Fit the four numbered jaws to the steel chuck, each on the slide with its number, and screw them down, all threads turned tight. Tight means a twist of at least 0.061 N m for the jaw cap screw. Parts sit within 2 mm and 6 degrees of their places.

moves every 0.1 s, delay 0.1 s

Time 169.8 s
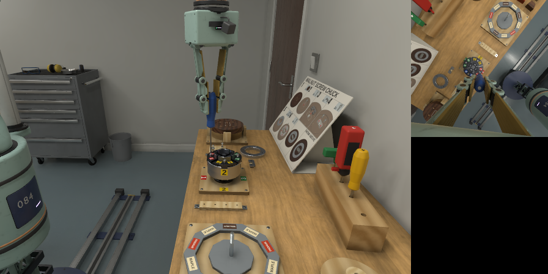C522 R503548428500600500413500450025e408393423

R500500499499459500500
R500500500500460500500
R500500500500460500500
R500499500500460500500
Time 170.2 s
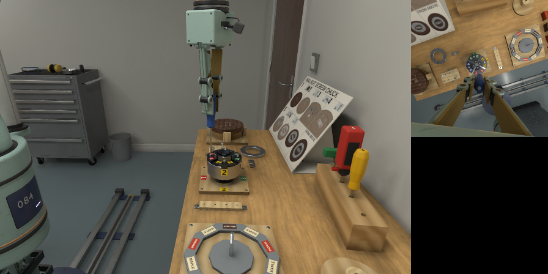C522 R503548428500600500458500409025e408393423

R500500500500460500500
R500500500500459500500
R500500500500459500500
R500500500500460500500
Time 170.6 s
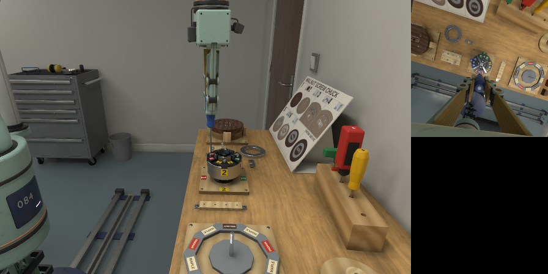C522 R503548428500600500526500404025e408393422

R501500500500460500500
R501500500500460500500
R500499500499459500500
R500500500499459500500
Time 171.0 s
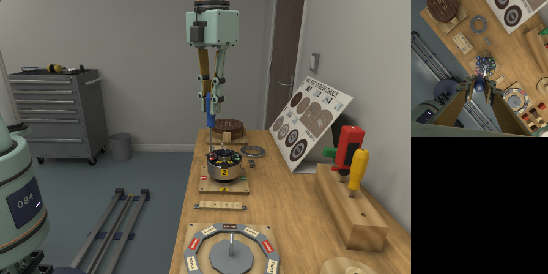C522 R503548428500600500577500437025e409393423

R500500501500460500500
R500500500500460500500
R500499500500460500500
R500499500500460500500
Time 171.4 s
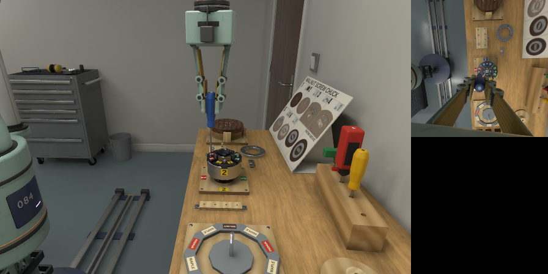C522 R503548428500600500600500493025e408393423

R500500500500460500500
R500500500500459500500
R500500500500459500500
R500500500500460500500
